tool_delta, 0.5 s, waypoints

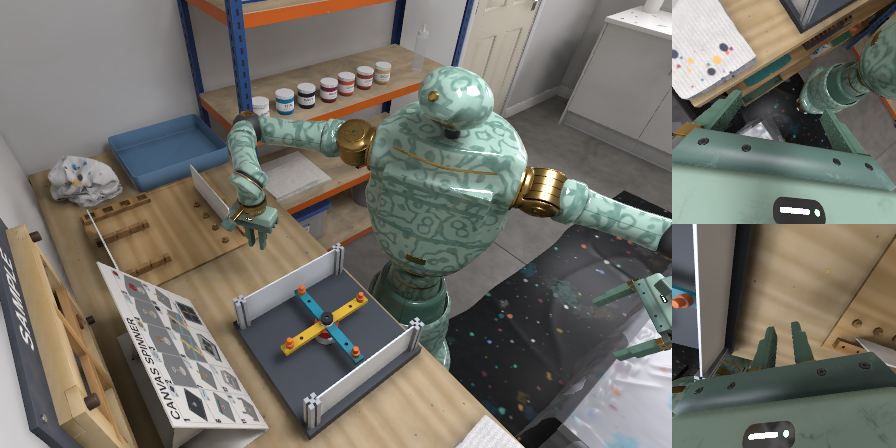R -174 776 744, 0 100 0, -95 0 32, 22. L 568 660 436, -56 83 8, 13 -1 99, 110. Base. Camera 934, 3 68 73, 100 -4 0

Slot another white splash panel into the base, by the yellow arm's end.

R438591503499499438500 L500500500500500500500 B500500500
